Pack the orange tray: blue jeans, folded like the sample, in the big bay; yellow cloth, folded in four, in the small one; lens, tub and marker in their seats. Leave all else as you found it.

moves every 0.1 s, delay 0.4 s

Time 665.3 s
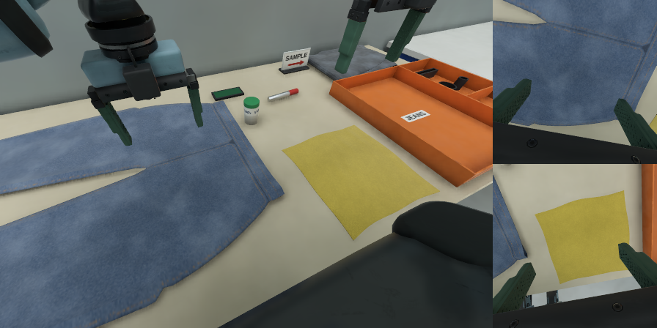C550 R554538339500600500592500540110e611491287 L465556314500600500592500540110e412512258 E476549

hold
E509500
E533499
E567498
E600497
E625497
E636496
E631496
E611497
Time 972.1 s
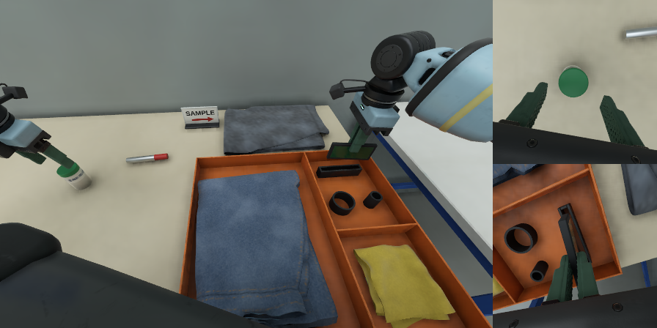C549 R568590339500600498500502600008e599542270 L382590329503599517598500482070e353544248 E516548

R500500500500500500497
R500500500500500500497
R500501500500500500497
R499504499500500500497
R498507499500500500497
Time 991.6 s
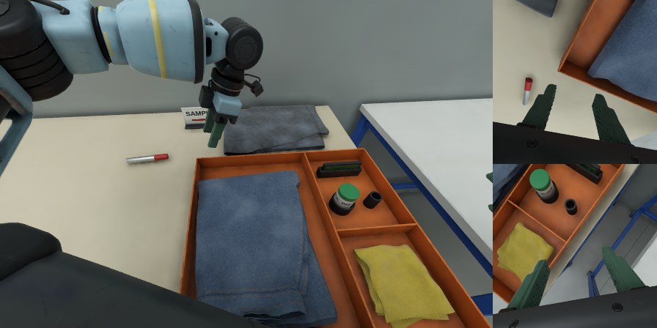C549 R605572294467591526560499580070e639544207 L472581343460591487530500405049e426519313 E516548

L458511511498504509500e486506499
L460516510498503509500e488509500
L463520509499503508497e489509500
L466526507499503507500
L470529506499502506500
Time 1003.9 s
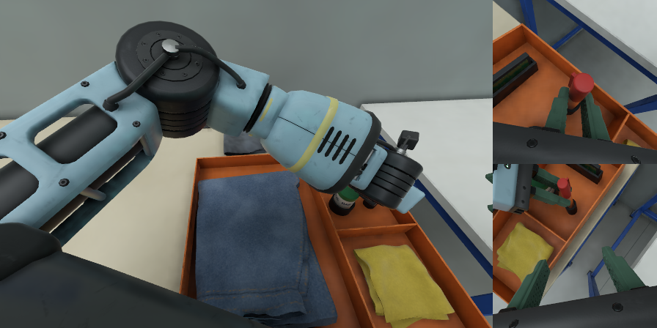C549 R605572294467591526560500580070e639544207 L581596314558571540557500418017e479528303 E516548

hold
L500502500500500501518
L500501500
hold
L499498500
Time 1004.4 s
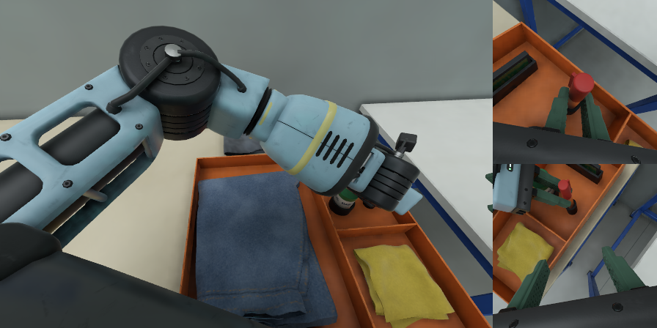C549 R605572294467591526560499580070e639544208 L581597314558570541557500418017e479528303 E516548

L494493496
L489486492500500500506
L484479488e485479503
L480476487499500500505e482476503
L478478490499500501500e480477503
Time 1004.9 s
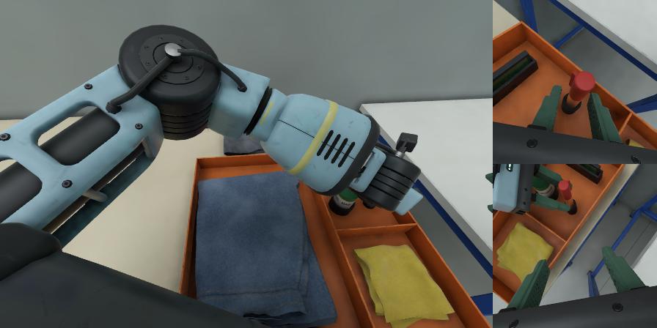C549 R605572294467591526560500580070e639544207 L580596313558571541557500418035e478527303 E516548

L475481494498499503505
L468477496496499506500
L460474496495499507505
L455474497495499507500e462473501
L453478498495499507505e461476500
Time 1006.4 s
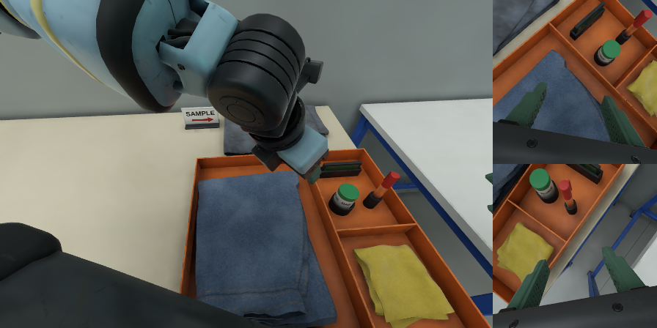C549 R605572294466591526560500580070e639544207 L517568308536589529562500421076e423504306 E516548

L444502504496498505500
L444502504496498505505
L445501503496498504500
L446500502496497504505e457526475
L446500503496497504500
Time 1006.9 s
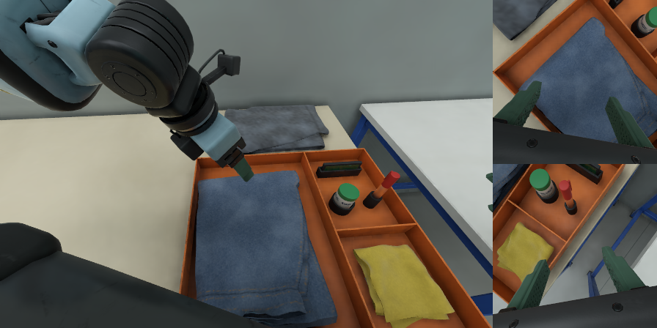C549 R605572294467591526560499580070e639544207 L487568310527593523564500424085e395513300 E516548

L446500503496498505505
L446500502497498504500
L446499501497498504505
L446499501496498504500
L448499502496498504505
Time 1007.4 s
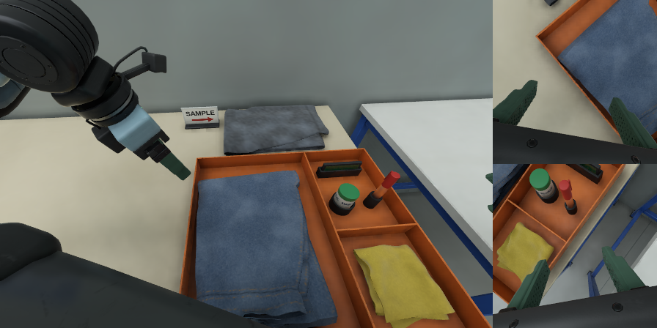C549 R605572294466591526560500580070e639544207 L459568311520596518567500426100e373525285 E516548

L456500501497498504500
L467500500498498503500
L482500501
hold
hold
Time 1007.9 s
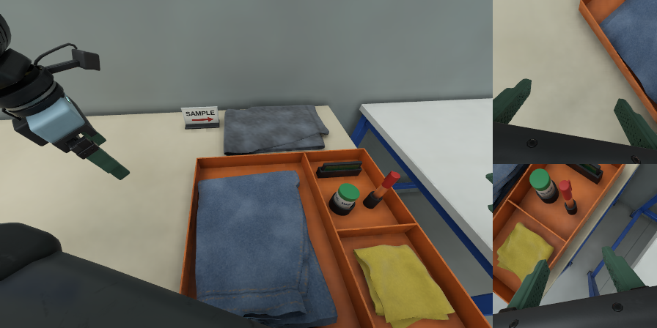C549 R605572294467591526560500580070e639544207 L432567312514598513570500428110e360536268 E516548

hold
hold
hold
hold
hold
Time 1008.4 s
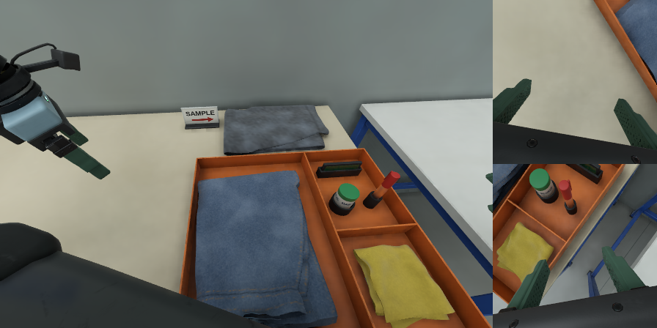C549 R605572294467591526560500580070e639544207 L427567312513598513571500429110e359538266 E516548

hold
hold
hold
hold
hold
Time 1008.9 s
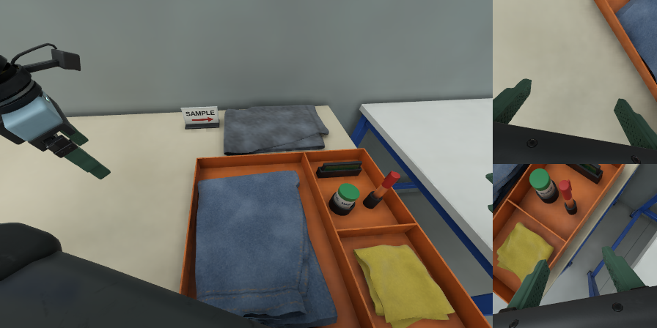C549 R605572294467591526560500580070e639544207 L427567312512598513571500429110e359538266 E516548

hold
hold
hold
hold
hold
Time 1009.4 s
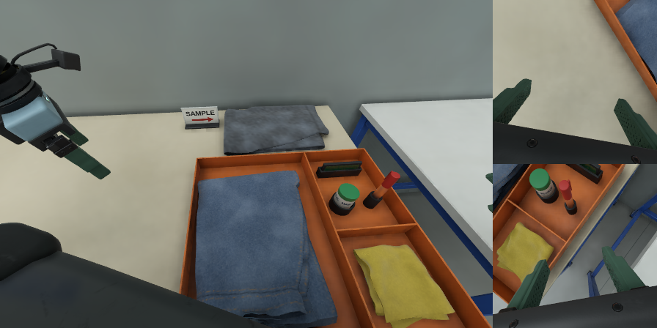C549 R605572294467591526560500580070e639544207 L427567312512598513571500429110e359538266 E516548

done
